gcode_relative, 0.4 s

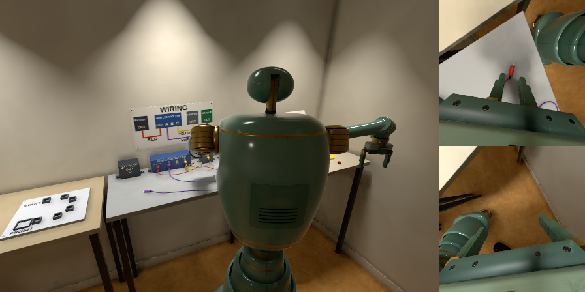R 314 -597 122, 0 0 -100, 0 -100 0, 110. L 419 33 59, 0 0 -100, -96 29 0, 28. Base. Camera -709 174 646, 93 1 -38, 1 -100 0

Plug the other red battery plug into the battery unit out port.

T2 G91 G1 X1.1 Y-0.8 Z-38.1
